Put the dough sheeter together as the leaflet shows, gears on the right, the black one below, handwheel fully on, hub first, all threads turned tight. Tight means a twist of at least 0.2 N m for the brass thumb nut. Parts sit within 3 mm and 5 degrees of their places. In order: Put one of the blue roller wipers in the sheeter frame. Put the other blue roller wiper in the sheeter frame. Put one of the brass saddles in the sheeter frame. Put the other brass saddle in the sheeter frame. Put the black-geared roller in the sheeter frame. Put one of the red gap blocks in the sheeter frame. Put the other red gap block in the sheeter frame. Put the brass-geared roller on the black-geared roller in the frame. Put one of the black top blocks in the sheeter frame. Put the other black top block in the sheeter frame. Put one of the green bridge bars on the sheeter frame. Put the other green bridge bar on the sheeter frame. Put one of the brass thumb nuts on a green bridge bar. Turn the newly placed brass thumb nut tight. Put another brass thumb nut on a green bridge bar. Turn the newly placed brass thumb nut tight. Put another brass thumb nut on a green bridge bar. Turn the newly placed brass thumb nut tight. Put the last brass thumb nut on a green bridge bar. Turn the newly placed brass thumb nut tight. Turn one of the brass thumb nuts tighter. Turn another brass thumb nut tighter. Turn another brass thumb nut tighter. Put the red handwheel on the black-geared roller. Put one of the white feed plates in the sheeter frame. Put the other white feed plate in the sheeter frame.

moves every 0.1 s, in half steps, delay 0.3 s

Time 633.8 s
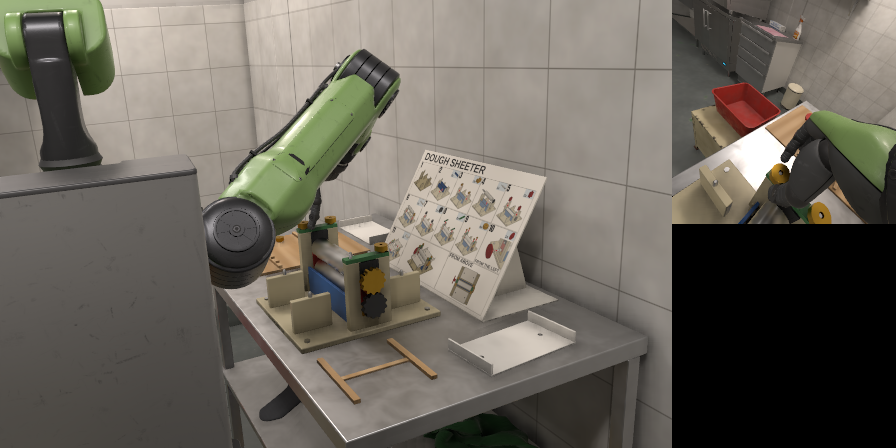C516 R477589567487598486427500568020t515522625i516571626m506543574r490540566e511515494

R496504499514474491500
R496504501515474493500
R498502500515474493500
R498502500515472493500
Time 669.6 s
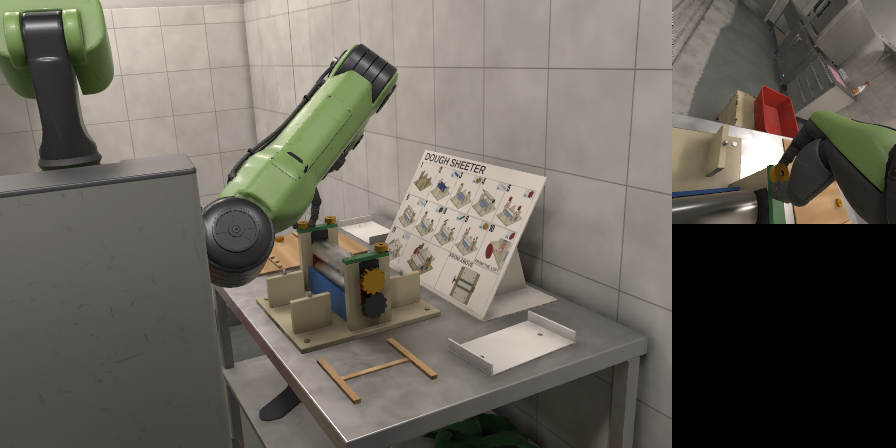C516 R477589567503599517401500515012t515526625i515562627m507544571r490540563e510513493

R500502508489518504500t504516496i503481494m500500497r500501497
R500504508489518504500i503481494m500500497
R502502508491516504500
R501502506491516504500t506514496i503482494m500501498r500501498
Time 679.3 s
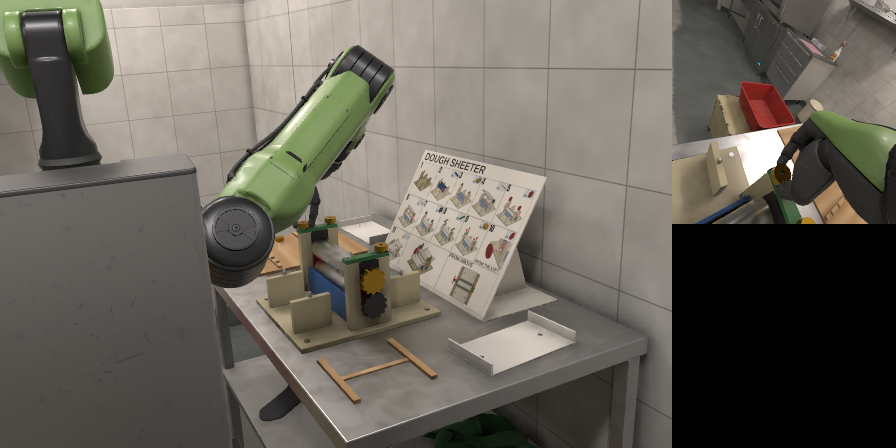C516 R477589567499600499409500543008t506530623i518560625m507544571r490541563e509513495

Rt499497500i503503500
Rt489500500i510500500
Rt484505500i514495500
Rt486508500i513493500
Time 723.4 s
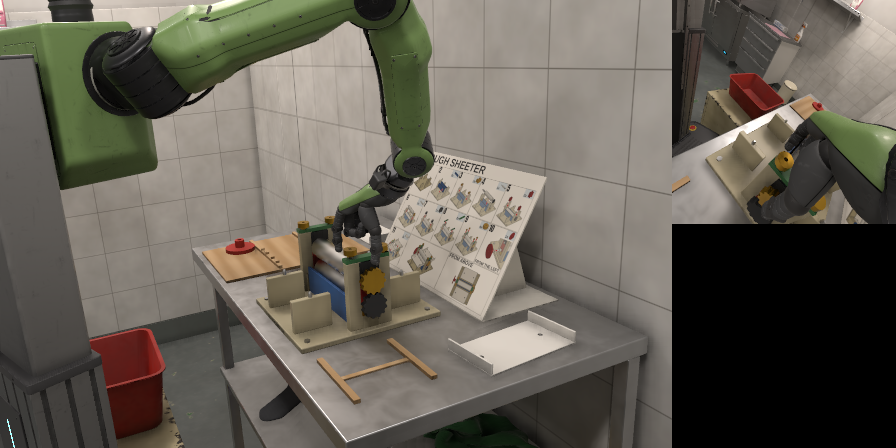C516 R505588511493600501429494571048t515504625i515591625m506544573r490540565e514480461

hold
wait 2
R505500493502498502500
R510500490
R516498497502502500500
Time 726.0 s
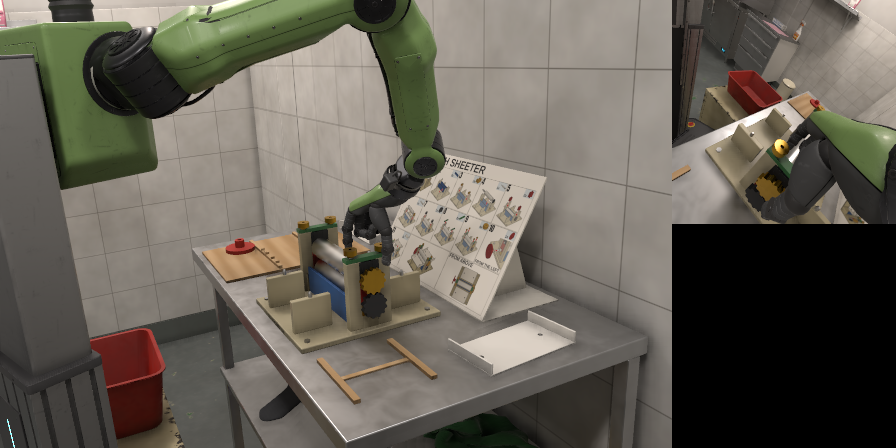C516 R511589510495600502430495571050t515504625i515594625m506544574r490540566e514481460

R480504472503494514500i504493501
R463504481500494510500i504494501
R460502494499494504500i504500501
R466498513498496498500i503504501
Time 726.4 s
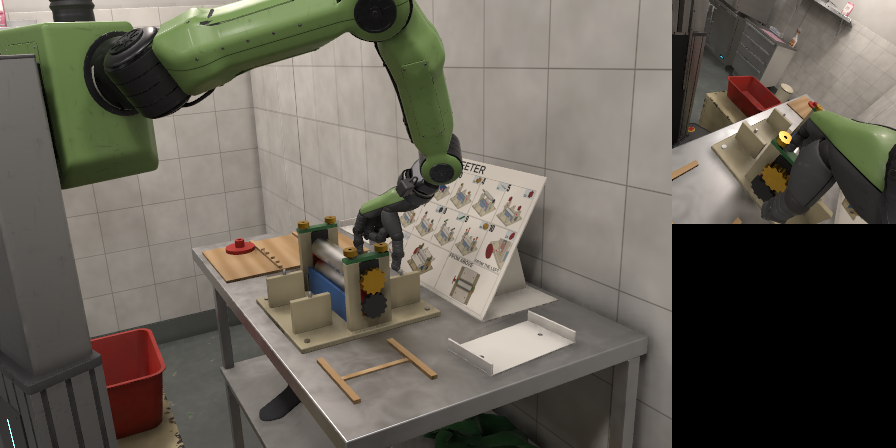C516 R513589505487599505431488571047t515504625i512588625m506544574r490540566e514485456

R474496524496498493500i501507500
R490496529498500488500i499511500
R502494528497504486500i499512499
R517494523499506486500i497509499
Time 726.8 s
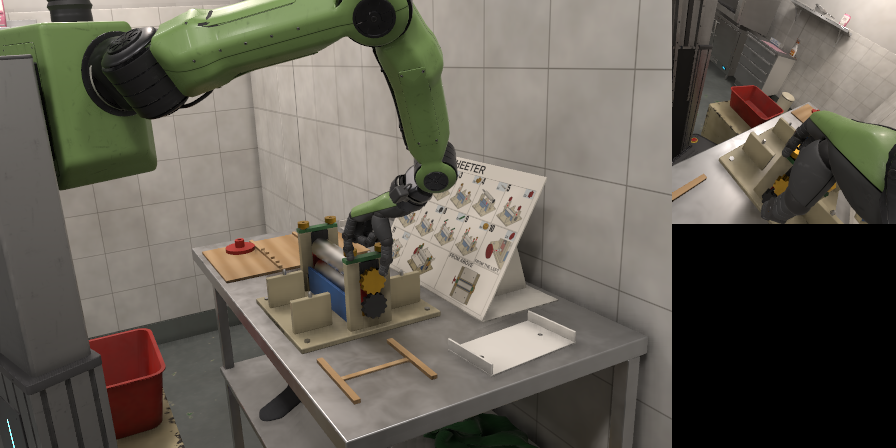C516 R506590505485599504429486569043t515504625i518580626m506544574r490540566e514484457

R525494513500504490500i496503499
R526498497
R523502483502502502500i498498500
R515502474503500505500i499497500
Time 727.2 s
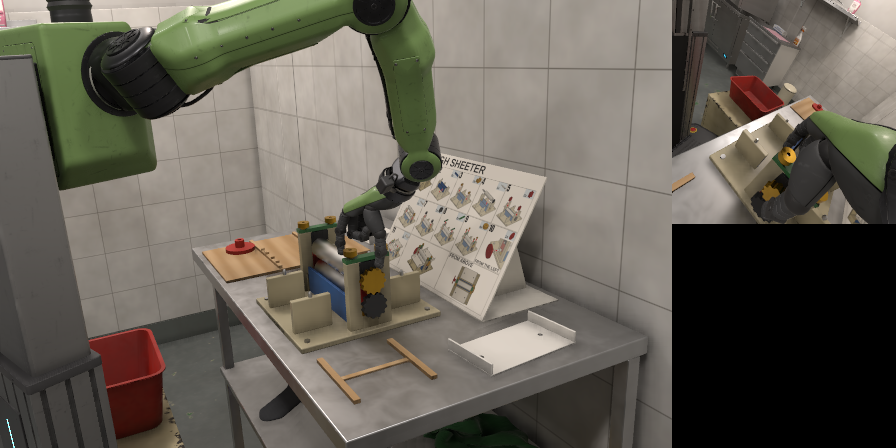C516 R507589510493600502429493570049t515504625i518593625m506544574r490540566e514482460

R506504470502498510500i500494501
R493504469502496512500i502492501
R480504472503496514500i504492501
R463504479501494512500i505492501
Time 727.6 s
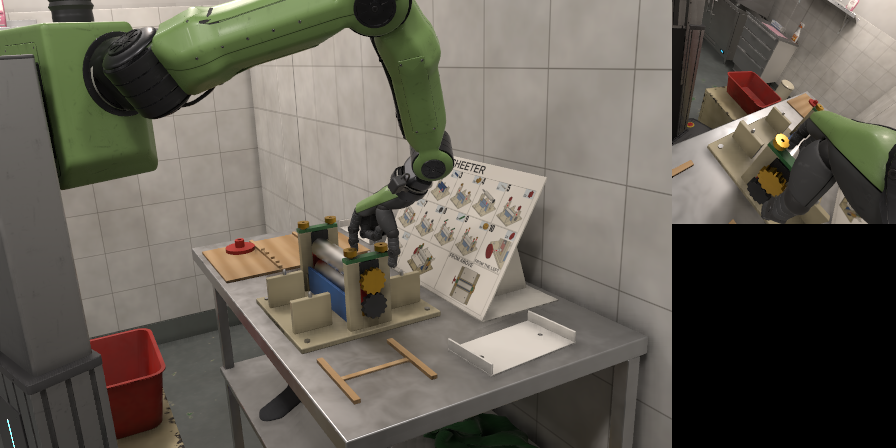C516 R513589508493600504430493571051t515504625i513597624m506544574r490540566e514483458

R456502493
R462498512498494498500i503503500
R473496526496496493500i501507500
R490496531496500489500i500510500
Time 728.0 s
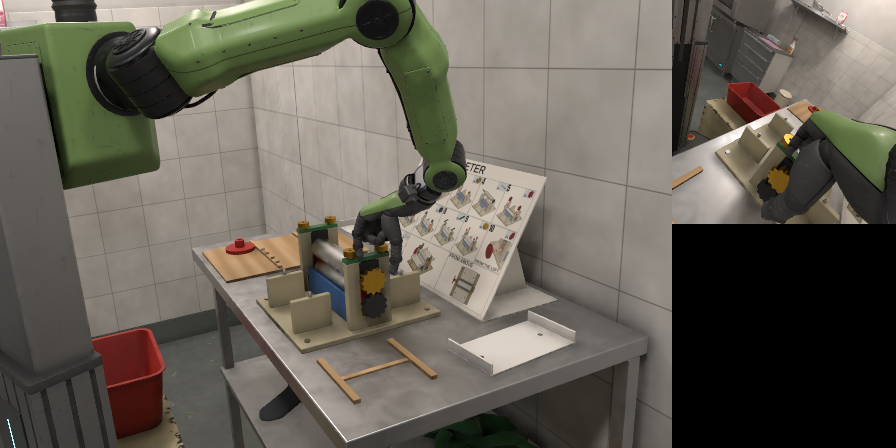C516 R510590503484599505430485570044t515504625i515582625m506544574r490540566e514486455

R504494528497504486500i499511500
R517494521499506486500i497508499
R523496511500504490500i496502499
R526498497
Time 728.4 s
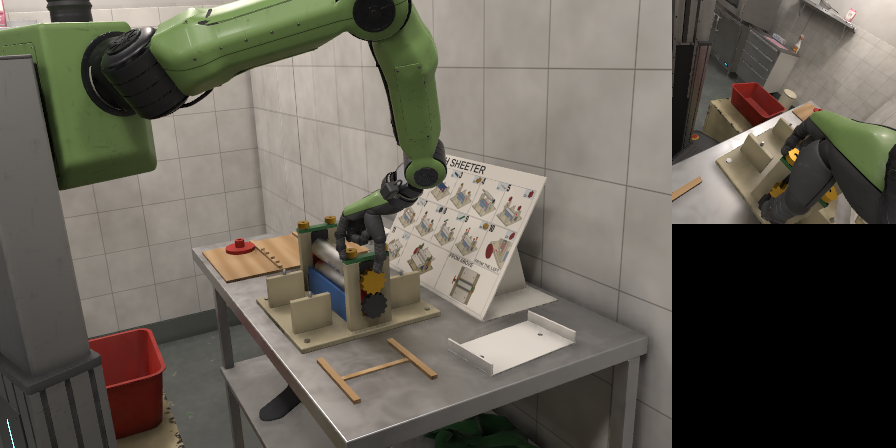C516 R505590507488599503429489569045t515504625i519585626m506544574r490540566e514483458

R523500485502502502500i498497500
R515502474503500505500i499496501
R506504470502498510500i500494501
R493504469502496512500i502492502
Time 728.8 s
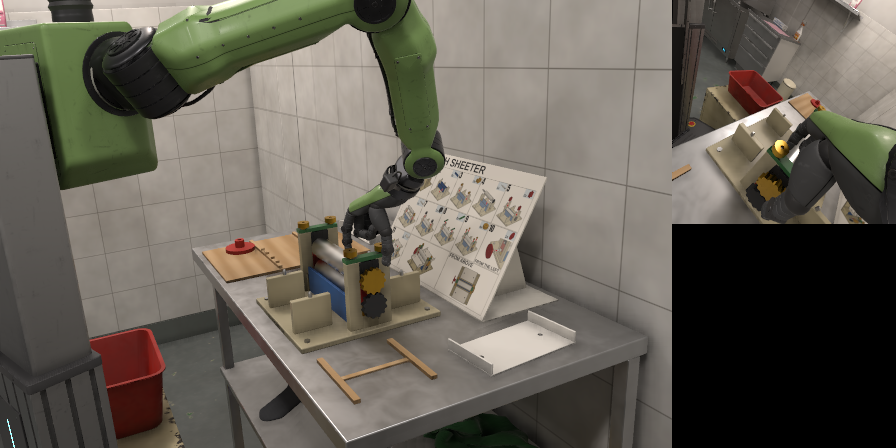C516 R511589510495600502430495571050t515504625i515595624m506544574r490540566e514482459

R480504472503496514500i504492502
R463504481501494512500i504492502
R456502493i504498501
R464498512498494498500i503503500
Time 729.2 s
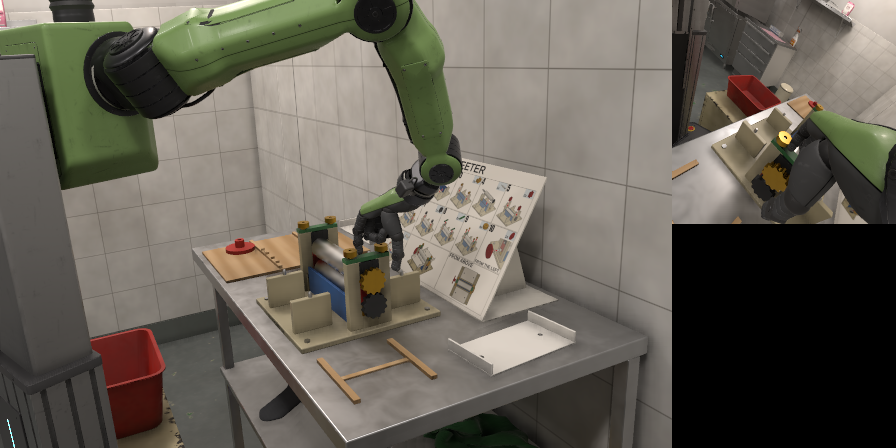C516 R514590506488599505431488571048t515504625i512591625m506544574r490540566e514485455

R472496524496496493500i502507499
R488496529496500489500i500511499
R500494531497504486500i499514499
R504492530499504484500i498512499
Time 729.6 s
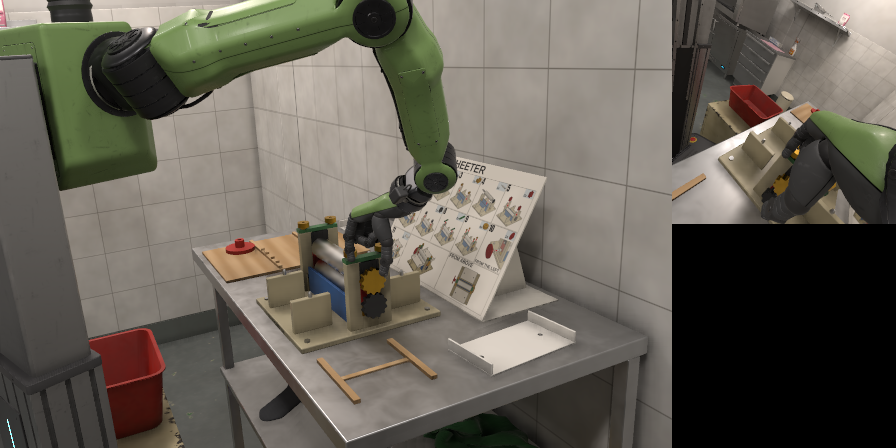C516 R507590504484599504430486570042t515504625i517579626m506544574r490540566e514485456

R501494524497504486500i498505499
R498496511i497500500
Ri497497500
Ri498496500
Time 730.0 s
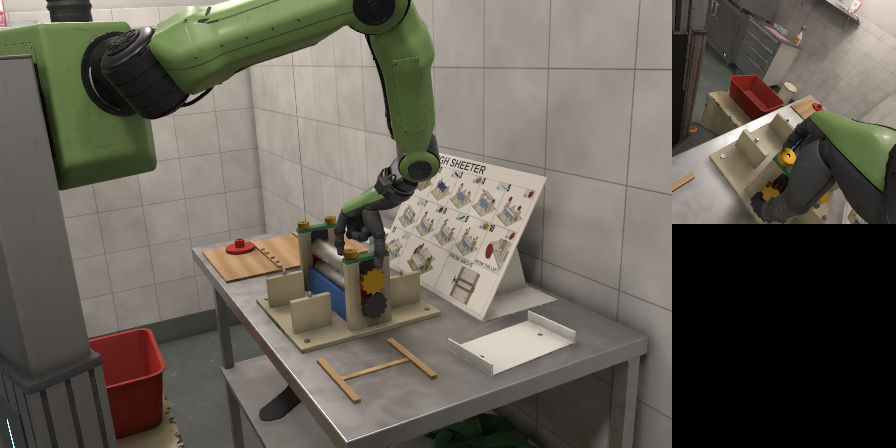C516 R506589511495600502429495570049t515504625i518593625m506544574r490540566e514480461

R497500497
hold
R497500497
R498504480502498510500
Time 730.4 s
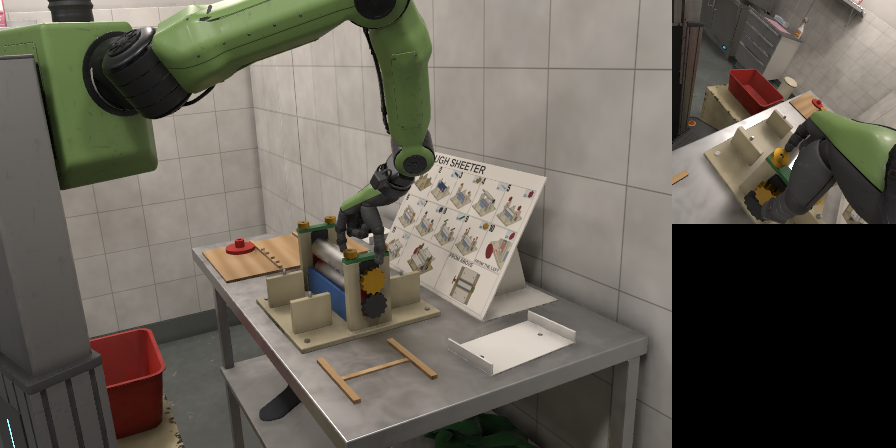C516 R506589512496600501430497571048t515504625i515591625m506544574r490540566e514480462

R498506464504496518500
R501502477504498509500
R504498501501500496500i501497501
R509496512498502490500i501494501
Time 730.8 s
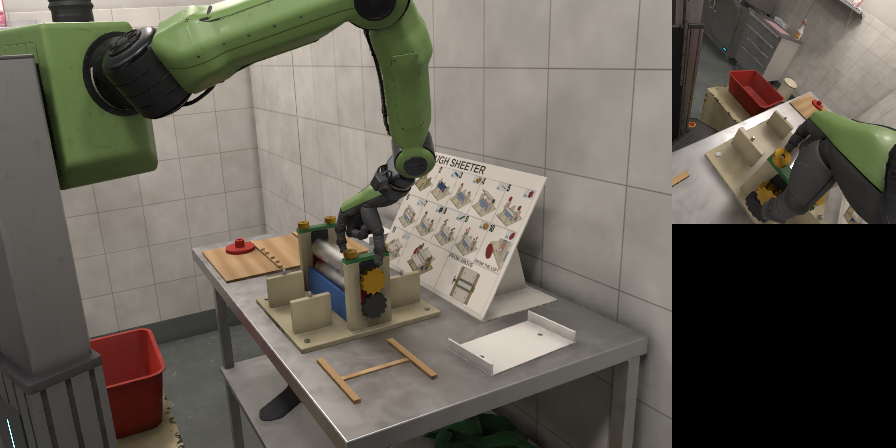C516 R506589511494600502429494571048t515504625i515590625m506544574r490540566e514481461

R515496511498504490500i500493501
R519498502
R522498495i500493501
R520500488502502500500i500492501
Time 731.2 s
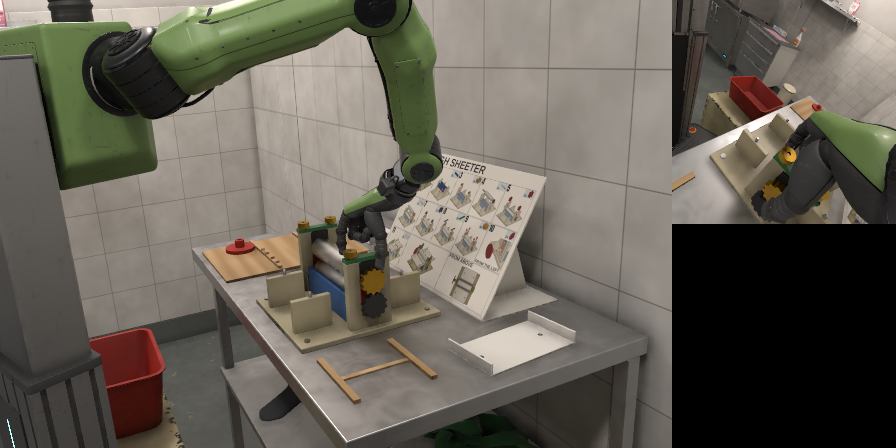C516 R507589510492600503429493570049t515504625i516593625m506544574r490540566e514482459

R517502484502502502500
R514500491500500498500i501489501
R509496504498500492500
R483496518498500490500
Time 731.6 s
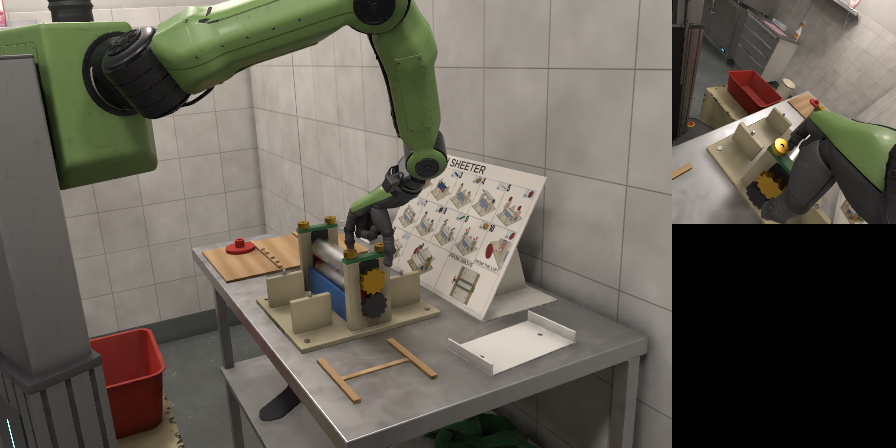C516 R511589510494600503431494572050t515504625i514593625m506544574r490540566e514483458

R460496523496500493500i500503500
R453500500499496506500i500505500
R460504474502492520500i500506499
R487504466504496518500
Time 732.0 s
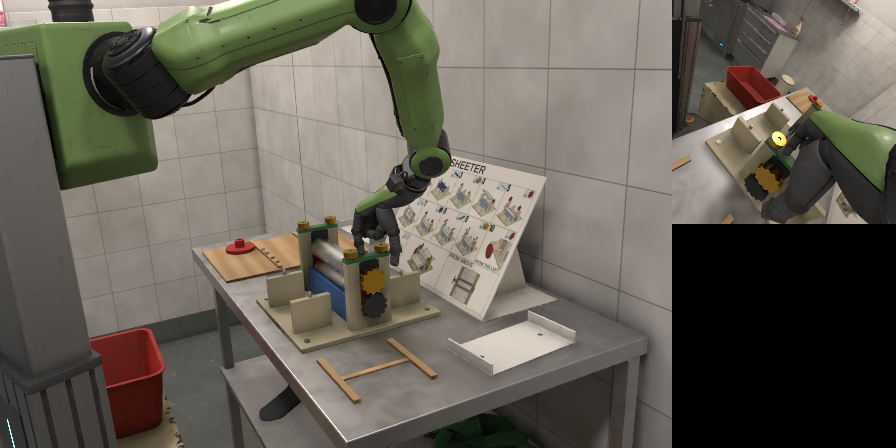C516 R512589511498600502431497572045t515504625i515583626m506544574r490540566e514481460

R509502476
R511498496502500498500
R506496511498502492500i500497501
R511496514498504490500i499495501
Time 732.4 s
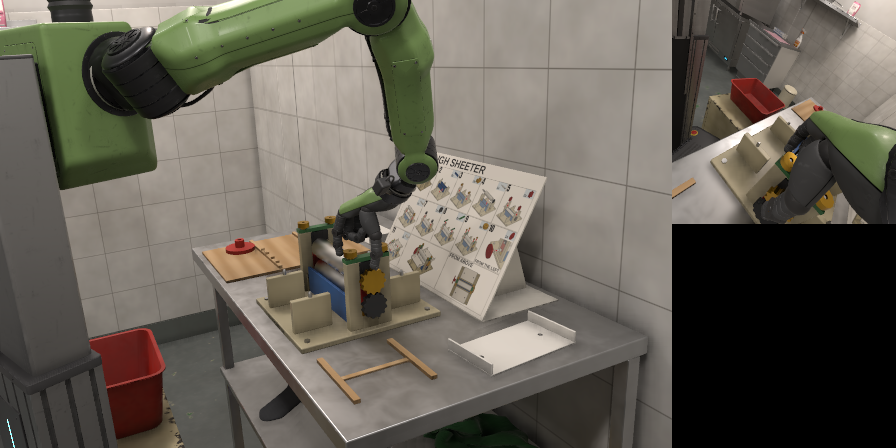C516 R505590508488599503429490570048t515504625i515591625m506544574r490540566e514483458

R517496511500504492500i499494501
R519498502
R521500493500502498500i500494500
R520502488500502500500i500493500
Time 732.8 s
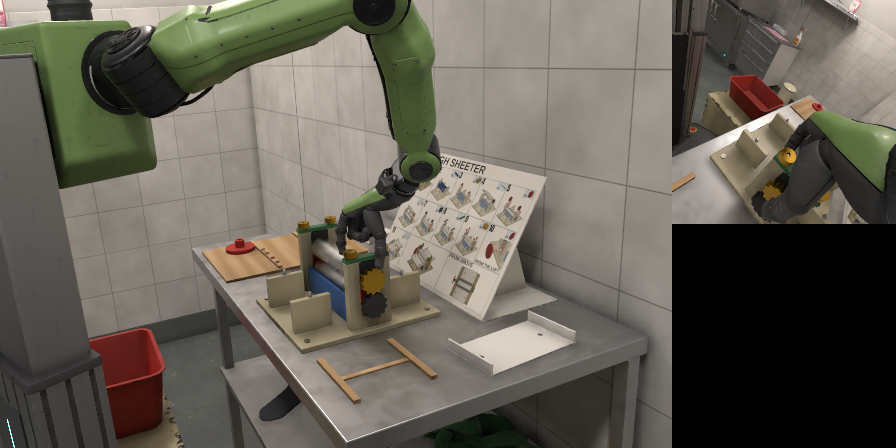C516 R507589510493600502430494571049t515504625i515592625m506544574r490540566e514482460

R517502484502500502500i501491501
R514500491502500498500i501491501
R507498505499502494500i502492501
R483496518498502490500
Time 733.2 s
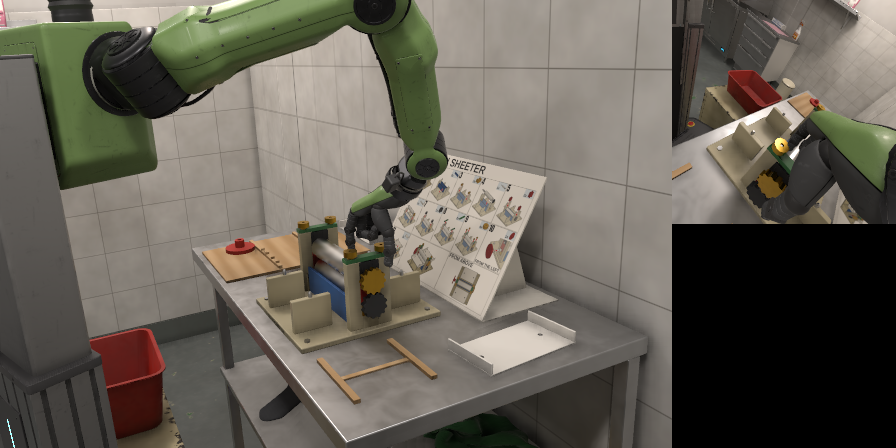C516 R511589510495600502430494572049t515504625i514593625m506544574r490540566e514482459

R460496523496500493500i501503500
R451500500500494508500i500505500
R460504474502492520500
R487506466504496518500
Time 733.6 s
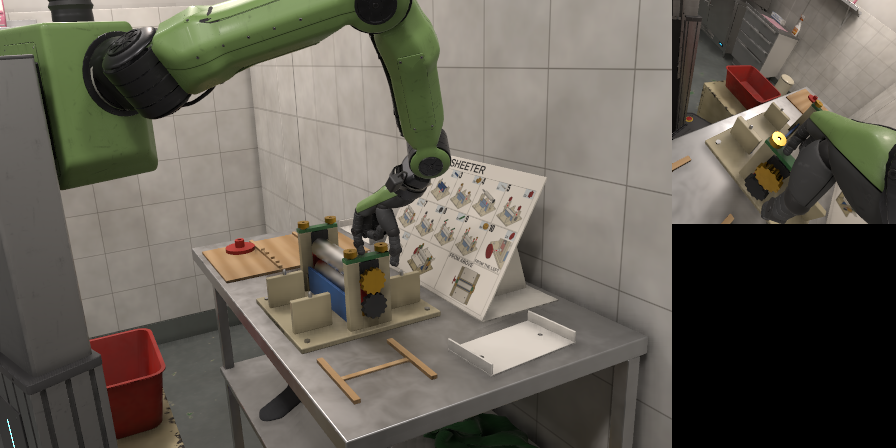C516 R512589511498600502431497572045t515504625i515584626m506544574r490540566e514481460

R509502476
R511498496500500500500
R509496512498502492500
R512496516500504490500i499496500
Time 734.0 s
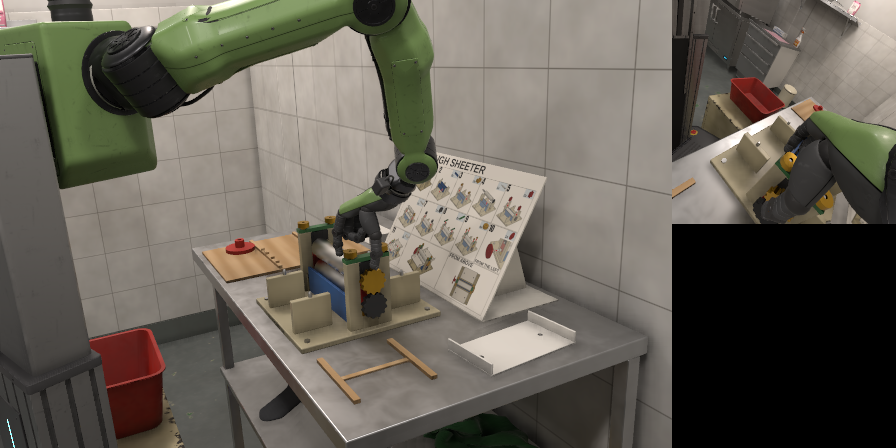C516 R505590509489599503429491570047t515504625i515589626m506544574r490540566e514483459

R517496511500504492500i498496500
R521498502i498495500
R523500495500502498500i499494500
R520500490502502500500
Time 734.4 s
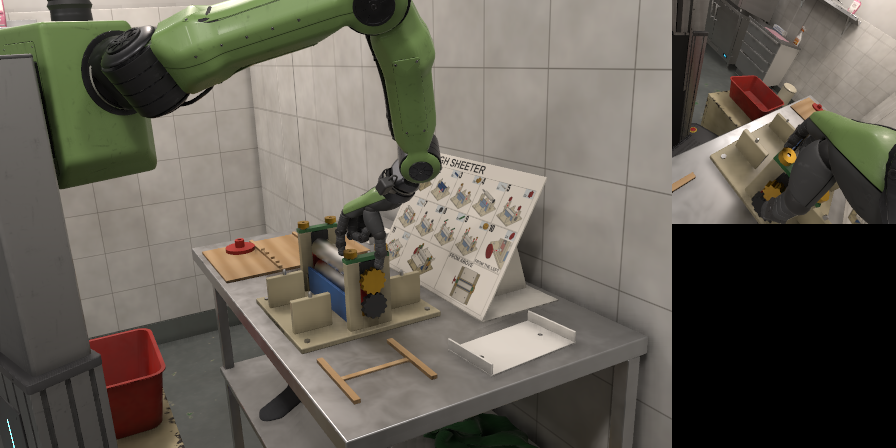C516 R507589510493600503429493571049t515504625i516592625m506544574r490540566e514482460

R517500486i500490500
R514500491500502498500i501490501
R509498504498502492500
R486496519498500490500i502496501
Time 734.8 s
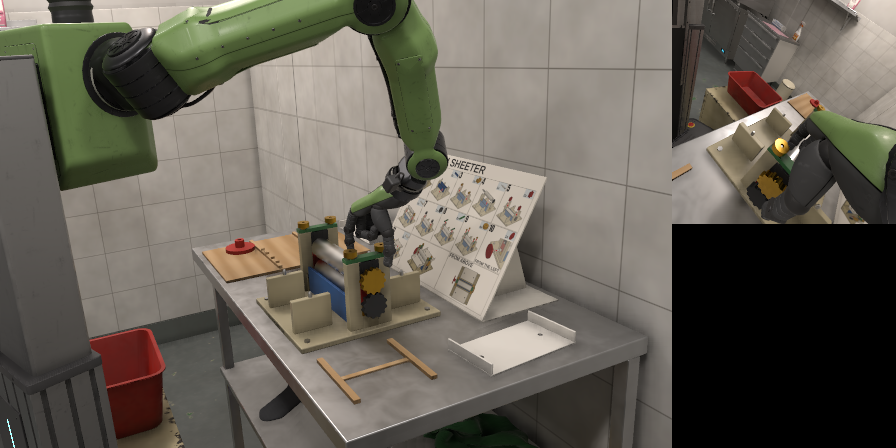C516 R511589510494600503430494571050t515504625i513594625m506544574r490540566e514482459

R460496525496500493500i501503500
R460498513498498498500i501505500
R475500497501498504500
R490500492i500502500
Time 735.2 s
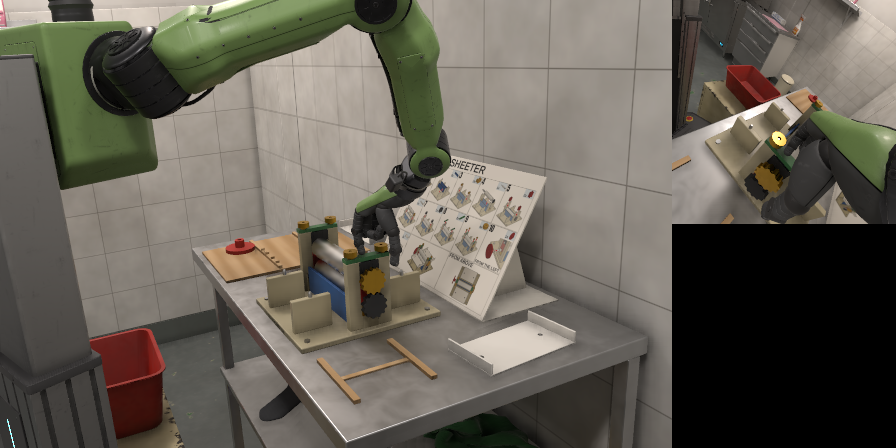C516 R512589511498600502431497572045t515504625i514584626m506544574r490540566e514481460

hold
hold
hold
hold
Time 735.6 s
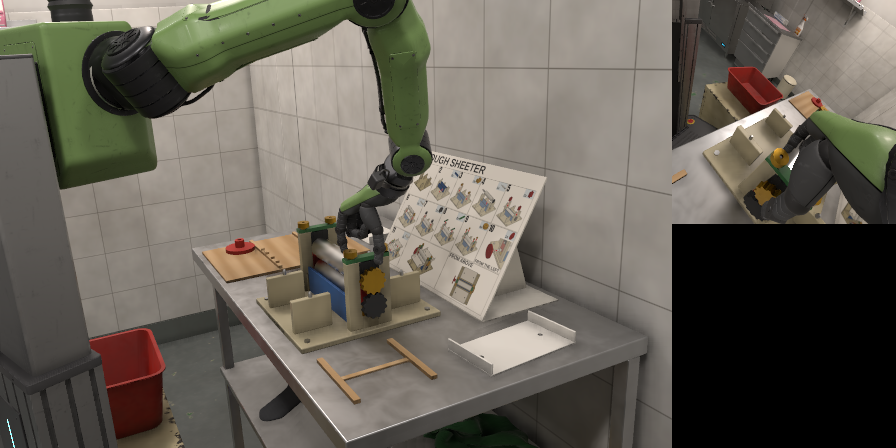C516 R506589512498600501430497572047t515504625i515589626m506544574r490540566e514480461

hold
R493500497t500507500i500492500
R488500501502498498500t500510500i500489500
R487498505t500510500i500489500
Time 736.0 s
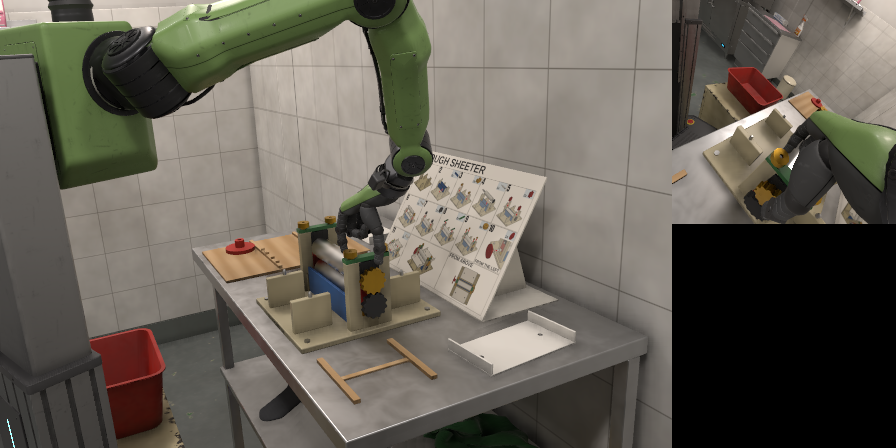C516 R506589512497600501430497572047t515504625i515589626m506544574r490540566e514480461

R487498505500500498500t500509500i500489500
R484498503500500498500t500509500i500495500
R486500503501500496500t500499500
R488500502t500503499i500492499m500500499r500500499
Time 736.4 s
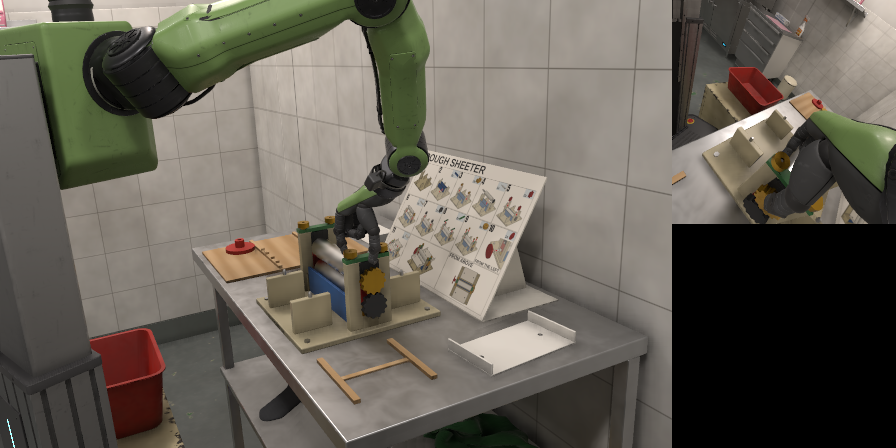C516 R505589513499600502430498571034t515513625i515579626m506544574r490540566e514479462

R488498502t500511498i501485497m500500497r500500497
R492498502500500498500t500503500i500499500m500500501r501500500
Rt500501500m500500501r500500501
Ri499508501m500500502
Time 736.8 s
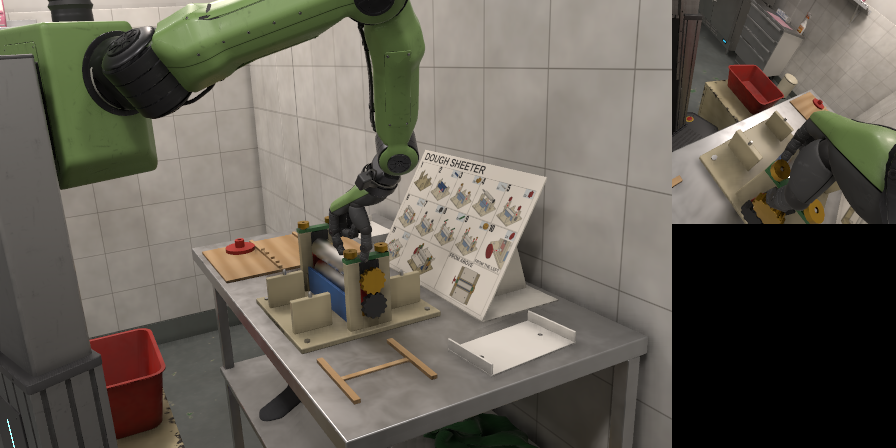C516 R502589514501600502430499571025t515518625i515572625m506544574r490540566e514479462

R497500497i500503500
Rt500504500i500496500
Rt500505500
hold
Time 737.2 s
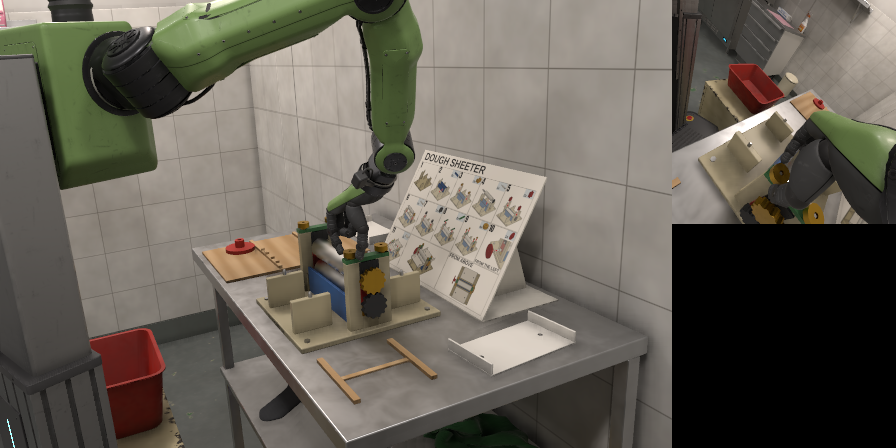C516 R501589515502600502430500571020t515523624i515571625m506543574r490540566e513478463

Rt500499500i500495500
Ri500495500
Ri500495500
Ri500495500
